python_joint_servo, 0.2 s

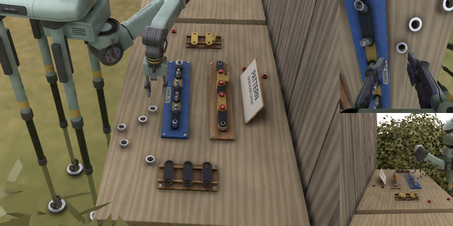R joints -49 110 63 139 57 92 -14, 465 -129 98, 1 1 -100, -99 -14 -1, 47. Torso joints 619. Base. Camera 777 -1319 1125, -16 71 -68, 98 21 -1
arm.servo_j([-0.855, 1.924, 1.094, 2.424, 0.992, 1.600, -0.237])
arm.gripper.move(0.047)
torso.move(0.619)
base.move(0.000, 0.000, 0.000)

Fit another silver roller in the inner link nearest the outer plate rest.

arm.servo_j([-0.640, 1.917, 1.095, 2.420, 0.995, 1.600, -0.449])
